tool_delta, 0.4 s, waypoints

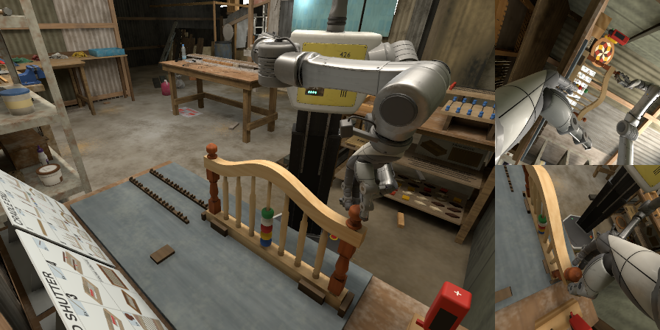R 229 334 424, -1 94 -34, 6 34 94, 39, tips 14 23 134, 26 78 136, 7 78 136, -11 44 71. L 409 560 842, -61 -77 -20, 39 -50 77, 104, tips 9 10 133, 25 -112 135, 6 -113 135, -11 -113 131. Base. Camera 1395, 1 49 87, 100 -2 0

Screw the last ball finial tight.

R501500501500480442486t501505500i500492500m500492500r500500500 L499499500500500500500 B500500500
